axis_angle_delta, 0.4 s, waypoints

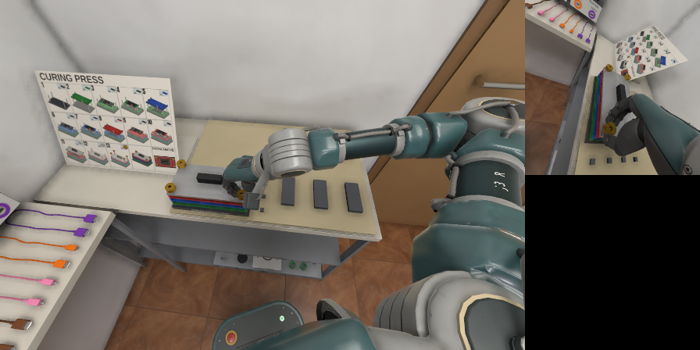R 404 -55 109, 0 2 -100, 72 70 1, 18, tips 14 30 124, 24 63 125, 6 65 125, -10 43 56, -22 42 51. Base. Head -17 53. Camera 123 -26 566, 57 -17 -80, -29 -96 0

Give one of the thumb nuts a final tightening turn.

position: 0.2 -0.1 0.1; rotation: -0.11 -0.02 -0.99 5.8; gripper: 0.3; thumb: 0.8 2.8 -1.1; index: -0.3 -1.1 -0.4; middle: 0.0 -1.2 -0.5; ring: 0.0 0.0 0.0; little: 0.0 0.0 0.0
base: 0.0 0.0 0.0
head: 0.1 0.0
